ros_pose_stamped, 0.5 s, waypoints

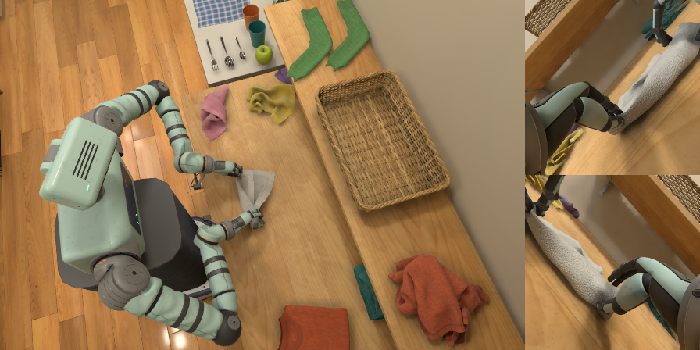R 428 -75 834, 46 10 -88, 86 19 47, 38, tips 12 14 105, 18 65 105, 3 65 105. L 421 106 835, 45 -10 -88, -86 20 -47, 0, tips 13 -30 105, 18 -42 105, 3 -41 105. Base. Camera 399 -444 2130, 8 37 -93, 96 -28 -4
right_pose: {position: {x: 0.4275, y: -0.0750, z: 0.8336}, orientation: {x: 0.606, y: 0.758, z: 0.189, w: 0.150}}
right_gripper: {position: 0.0379}
right_thumb: {thumb_x: 0.0124, thumb_y: 0.0142, thumb_z: 0.1048}
right_index: {index_x: 0.0175, index_y: 0.0648, index_z: 0.1053}
right_middle: {middle_x: 0.0033, middle_y: 0.0645, middle_z: 0.1055}
left_pose: {position: {x: 0.4208, y: 0.1055, z: 0.8355}, orientation: {x: -0.605, y: 0.760, z: -0.187, w: 0.150}}
left_gripper: {position: 0.0000}
left_thumb: {thumb_x: 0.0128, thumb_y: -0.0297, thumb_z: 0.1049}
left_index: {index_x: 0.0182, index_y: -0.0419, index_z: 0.1055}
left_middle: {middle_x: 0.0032, middle_y: -0.0410, middle_z: 0.1054}
base: {forward: 0.0000, left: 0.0000, turn_left: 0.000}

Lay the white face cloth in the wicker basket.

right_pose: {position: {x: 0.4272, y: -0.0750, z: 0.8361}, orientation: {x: 0.606, y: 0.758, z: 0.189, w: 0.149}}
right_gripper: {position: 0.0361}
right_thumb: {thumb_x: 0.0127, thumb_y: 0.0145, thumb_z: 0.1050}
right_index: {index_x: 0.0175, index_y: 0.0642, index_z: 0.1054}
right_middle: {middle_x: 0.0032, middle_y: 0.0643, middle_z: 0.1056}
left_pose: {position: {x: 0.4207, y: 0.1055, z: 0.8355}, orientation: {x: -0.605, y: 0.760, z: -0.187, w: 0.151}}
left_thumb: {thumb_x: 0.0158, thumb_y: -0.0562, thumb_z: 0.0934}
left_index: {index_x: 0.0153, index_y: -0.0229, index_z: 0.0964}
left_middle: {middle_x: 0.0038, middle_y: -0.0321, middle_z: 0.1005}
base: {forward: 0.0000, left: -0.0001, turn_left: 0.000}
